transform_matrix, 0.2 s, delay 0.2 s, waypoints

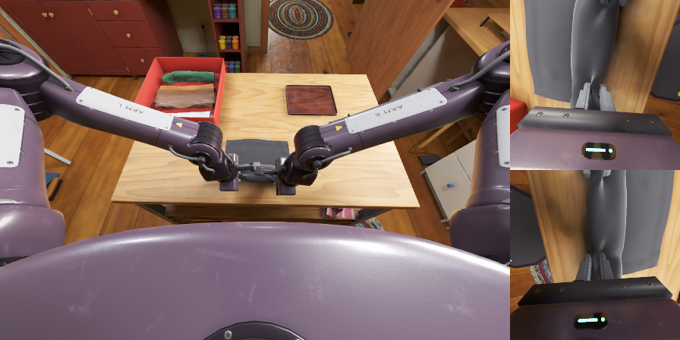R 362 -77 22, 31 15 -94, 95 1 32, 14. L 376 63 21, 32 -14 -94, -95 -1 -32, 17. Base. Head 0 63. Camera 96 0 604, 47 0 -89, 0 -100 0
right matrix: -0.051 0.949 0.312 0.362 0.989 0.006 0.145 -0.077 0.136 0.316 -0.939 0.022; gripper: 0.014
left matrix: -0.039 -0.946 0.322 0.376 -0.990 -0.007 -0.142 0.063 0.136 -0.325 -0.936 0.021; gripper: 0.017
base: 0.000 0.000 0.000
head: -0.001 1.100

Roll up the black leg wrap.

right matrix: -0.041 0.954 0.297 0.342 0.990 -0.001 0.141 -0.079 0.135 0.300 -0.944 0.023; gripper: 0.010
left matrix: -0.036 -0.952 0.305 0.352 -0.990 -0.008 -0.142 0.062 0.137 -0.307 -0.942 0.021; gripper: 0.014
head: 0.013 1.096
